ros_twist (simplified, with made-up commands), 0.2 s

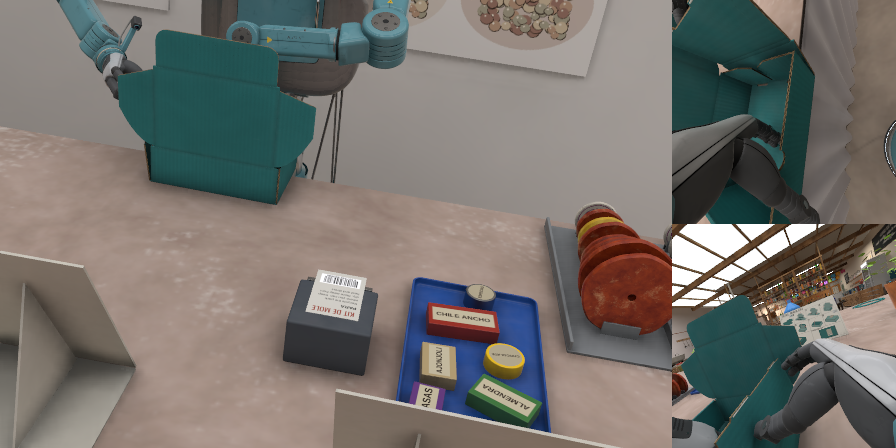R 482 -179 143, 23 90 -38, 97 -17 18, 80, tips 15 -1 124, 21 94 125, 4 94 125. L 412 0 39, -19 44 -88, -76 50 42, 96, tips 16 12 123, 21 -95 126, 4 -107 125. Base. Camera 1910 324 747, -87 -6 -50, -14 98 12

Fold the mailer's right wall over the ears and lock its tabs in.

right_twist: {linear: {x: 0.019, y: 0.000, z: -0.051}, angular: {x: 0.27, y: 0.63, z: -0.13}}
right_gripper: {position: 0.079}
right_thumb: {thumb_x: 0.000, thumb_y: 0.000, thumb_z: 0.000}
right_index: {index_x: 0.000, index_y: 0.000, index_z: 0.000}
right_middle: {middle_x: 0.000, middle_y: 0.000, middle_z: 0.000}
left_twist: {linear: {x: 0.000, y: 0.000, z: 0.000}, angular: {x: 0.00, y: 0.00, z: 0.00}}
left_gripper: {position: 0.096}
left_thumb: {thumb_x: 0.000, thumb_y: 0.000, thumb_z: 0.000}
left_index: {index_x: 0.000, index_y: 0.000, index_z: 0.000}
left_middle: {middle_x: 0.000, middle_y: 0.000, middle_z: 0.000}
cmd_vel: {linear: {x: 0.000, y: 0.000}, angular: {z: 0.00}}
